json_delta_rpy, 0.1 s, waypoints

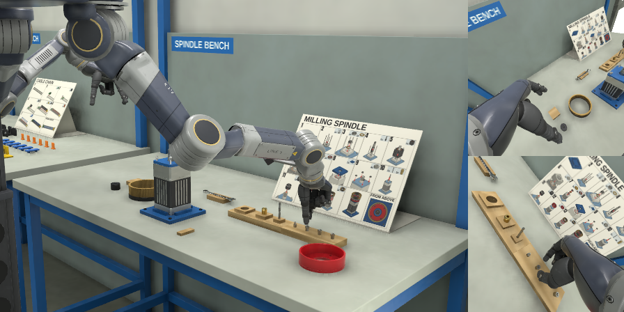R 575 -396 907, 0 -1 -100, 91 42 -1, 12, tips 15 28 125, 15 66 125, 6 43 74, -10 41 66, -22 39 59. L 464 350 1151, -9 -33 -94, -97 26 0, 96, tips 15 8 124, 24 -102 126, 6 -102 125, -10 -40 66, -21 -40 59. Base. Camera -551 -1220 1382, 70 68 -22, 70 -71 1

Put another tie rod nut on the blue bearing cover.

{"right": {"position": {"x": -0.8, "y": -0.4, "z": -4.5}, "rotation": {"roll": 0.1, "pitch": 0.0, "yaw": 3.4}, "grip": 0.13, "thumb": {"thumb_x": -0.1, "thumb_y": 0.1, "thumb_z": 0.0}, "index": {"index_x": -0.5, "index_y": 0.4, "index_z": -0.3}, "middle": {"middle_x": 0.1, "middle_y": 0.1, "middle_z": 0.0}, "ring": {"ring_x": 0.0, "ring_y": 0.0, "ring_z": 0.2}, "little": {"little_x": 0.2, "little_y": 0.0, "little_z": 0.0}}, "left": {"position": {"x": -0.1, "y": 0.6, "z": -0.3}, "thumb": {"thumb_x": 0.0, "thumb_y": 0.1, "thumb_z": 0.1}, "index": {"index_x": -0.1, "index_y": 0.6, "index_z": -0.2}, "middle": {"middle_x": -0.1, "middle_y": -0.7, "middle_z": -0.1}, "ring": {"ring_x": -0.1, "ring_y": -0.5, "ring_z": -0.6}, "little": {"little_x": -0.6, "little_y": -0.1, "little_z": -0.5}}, "base": {"forward": -0.8, "left": 0.1, "turn_left": 0.0}}
